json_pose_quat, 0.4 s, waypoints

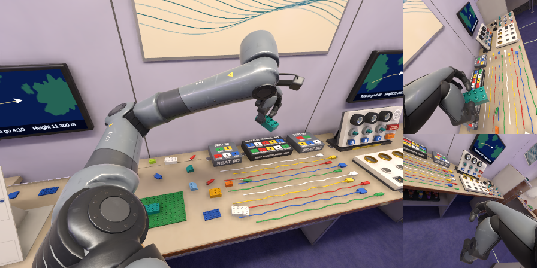R 594 -375 982, 0 0 -100, 98 17 0, 26, tips 17 17 107, 27 75 108, 6 44 75, -13 41 67. L 566 235 1140, 1 0 -100, -100 -8 -1, 15, tips 18 -24 109, 26 -66 110, 6 -46 63, -14 -43 57. Base. Head 45 35. Camera 113 62 1393, 58 58 -57, 71 -71 0
{"right": {"position": [0.594, -0.375, 0.982], "rotation": [0.000, -0.643, -0.766, 0.002], "gripper": 0.026, "thumb": [0.017, 0.017, 0.107], "index": [0.027, 0.075, 0.108], "middle": [0.006, 0.044, 0.075], "ring": [-0.013, 0.041, 0.067]}, "left": {"position": [0.566, 0.235, 1.140], "rotation": [0.003, -0.736, 0.677, -0.001], "gripper": 0.015, "thumb": [0.018, -0.024, 0.109], "index": [0.026, -0.066, 0.110], "middle": [0.006, -0.046, 0.063], "ring": [-0.014, -0.043, 0.057]}, "base": [0.000, 0.000, 0.000], "head": [0.785, 0.611]}

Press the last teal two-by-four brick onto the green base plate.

{"right": {"position": [0.595, -0.374, 0.982], "thumb": [0.016, 0.017, 0.108], "index": [0.027, 0.076, 0.108], "middle": [0.006, 0.044, 0.074], "ring": [-0.013, 0.041, 0.066]}, "left": {"position": [0.565, 0.235, 1.140], "gripper": 0.000, "thumb": [0.018, -0.034, 0.105], "index": [0.025, -0.055, 0.105], "middle": [0.006, -0.045, 0.063], "ring": [-0.014, -0.043, 0.056]}, "base": [0.000, 0.000, 0.255]}
